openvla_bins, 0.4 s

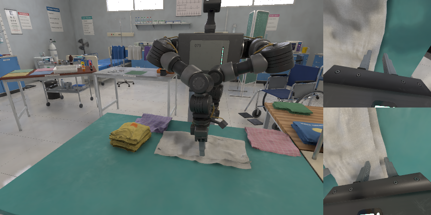R 174 179 764, 11 93 35, -27 37 -89, 40. L 228 115 920, -8 93 37, 27 -33 90, 32. Base. Camera 1277, 0 -93 -37

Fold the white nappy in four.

128 129 129 128 128 128 94 128 129 128 128 128 127 75 128 128 128
